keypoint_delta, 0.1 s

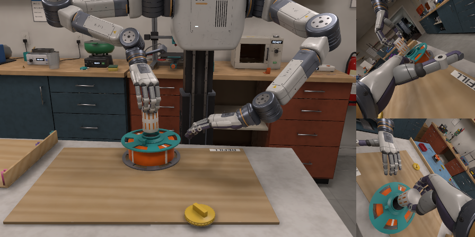R -87 285 931, 0 100 -1, 46 -1 -89, 45, tips 15 17 124, 21 77 125, 4 77 126, -12 70 121, -28 73 109. L 104 400 907, -36 93 10, 89 37 -24, 82, tips 120 -12 55, 21 -107 124, 1 -110 125, -13 -120 116, -34 -118 92. Base. Camera 1280, 0 33 94, 100 -1 0

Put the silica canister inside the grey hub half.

R500504512506500489494500515t500510499i500494500m500495499r500501500l500500500 L500500500504502498496499501t500500500i500497498m500500500r500501500 B500500500
